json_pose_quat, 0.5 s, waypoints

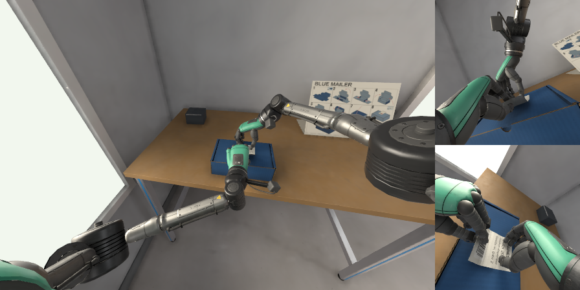R 645 -7 92, -1 0 -100, 25 97 0, 30, tips 15 24 125, 21 69 125, 4 69 125, -13 70 121, -28 72 109. L 579 -5 102, 79 -11 -61, -62 -14 -77, 0, tips 16 -41 124, 17 -51 125, 6 -45 62, -10 -43 56, -22 -42 51. Base. Camera 130 16 480, 78 15 -61, 18 -98 -2
{"right": {"position": [0.645, -0.007, 0.092], "rotation": [0.004, -0.128, -0.992, 0.002], "gripper": 0.030, "thumb": [0.015, 0.024, 0.125], "index": [0.021, 0.069, 0.125], "middle": [0.004, 0.069, 0.125], "ring": [-0.013, 0.070, 0.121], "little": [-0.028, 0.072, 0.109]}, "left": {"position": [0.579, -0.005, 0.102], "rotation": [0.250, -0.662, 0.605, -0.365], "gripper": 0.000, "thumb": [0.016, -0.041, 0.124], "index": [0.017, -0.051, 0.125], "middle": [0.006, -0.045, 0.062], "ring": [-0.010, -0.043, 0.056], "little": [-0.022, -0.042, 0.051]}, "base": [0.000, 0.000, 0.000]}

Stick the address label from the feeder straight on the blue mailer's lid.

{"right": {"position": [0.645, -0.006, 0.084], "rotation": [0.004, -0.127, -0.992, 0.002], "thumb": [0.015, 0.024, 0.124], "little": [-0.028, 0.073, 0.109]}, "left": {"position": [0.579, -0.005, 0.101], "thumb": [0.020, -0.053, 0.119], "index": [0.019, -0.040, 0.120], "middle": [0.006, -0.044, 0.063]}}
